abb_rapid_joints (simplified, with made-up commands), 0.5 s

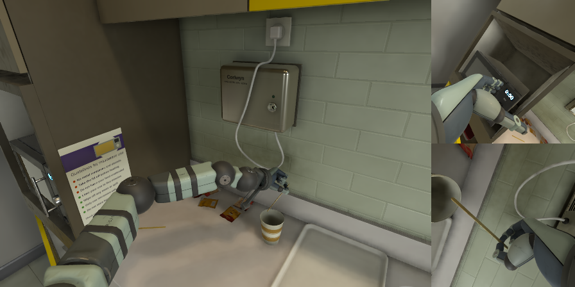R joints 92 24 -91 78 -26 21 12, 312 -823 225, -41 -74 -53, 85 -52 6, 0, tips 15 30 90, 16 44 91, 6 37 54, -9 35 49. L joints 124 52 38 105 -28 -6 15, 564 94 347, -1 -100 -1, -100 1 4, 81, tips 13 10 103, 18 -89 104, 3 -89 105, -11 -90 102. Torso joints 791. Camera -195 -344 707, 83 -37 -43, -42 -90 -4
T_ROB_R: MoveAbsJ [91.7,24.3,-91.3,78.1,-26.2,21.4,12.4], v10, fine, tool0;
T_ROB_R: g_MoveTo 0.0;
T_ROB_R: Set_thumb [14.6,29.8,89.9];
T_ROB_R: Set_index [15.9,43.7,91.5];
T_ROB_R: Set_middle [5.7,37.3,54.2];
T_ROB_R: Set_ring [-8.6,35.0,48.7];
T_ROB_L: MoveAbsJ [124.1,51.9,38.4,105.5,-27.6,-6.3,15.1], v10, fine, tool0;
T_ROB_L: g_MoveTo 80.6;
T_ROB_L: Set_thumb [12.6,10.3,103.3];
T_ROB_L: Set_index [17.8,-89.0,104.3];
T_ROB_L: Set_middle [3.3,-89.5,105.3];
T_ROB_L: Set_ring [-10.6,-90.1,102.1];
Set_torso [791.3];

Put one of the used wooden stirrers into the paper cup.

T_ROB_R: MoveAbsJ [81.8,19.2,-82.1,81.4,-9.1,21.4,18.8], v150, fine, tool0;
T_ROB_R: g_MoveTo 0.1;
T_ROB_R: Set_thumb [15.5,33.1,88.2];
T_ROB_R: Set_index [16.8,40.6,89.4];
T_ROB_R: Set_middle [5.7,37.4,54.2];
T_ROB_R: Set_ring [-8.6,35.1,48.7];
